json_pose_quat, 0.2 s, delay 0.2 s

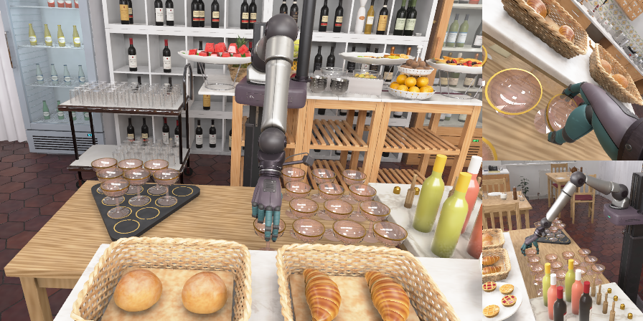R 708 112 98, 0 0 -100, 100 6 0, 75, tips 15 0 125, 24 89 125, 6 91 125, -10 40 62, -21 40 56. Base. Camera 1530 151 639, -91 -14 -39, -17 98 4
{"arm": {"position": [0.708, 0.112, 0.098], "rotation": [0.000, 0.685, 0.729, -0.001], "gripper": 0.075, "thumb": [0.015, 0.000, 0.125], "index": [0.024, 0.089, 0.125], "middle": [0.006, 0.091, 0.125], "ring": [-0.010, 0.040, 0.062], "little": [-0.021, 0.040, 0.056]}, "base": [0.000, 0.000, 0.000]}

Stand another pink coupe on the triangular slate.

{"arm": {"position": [0.691, 0.050, 0.127], "rotation": [0.001, 0.720, 0.694, -0.002], "gripper": 0.060, "thumb": [0.015, 0.019, 0.125], "index": [0.023, 0.078, 0.125], "middle": [0.006, 0.079, 0.124], "ring": [-0.010, 0.041, 0.058], "little": [-0.021, 0.041, 0.053]}}
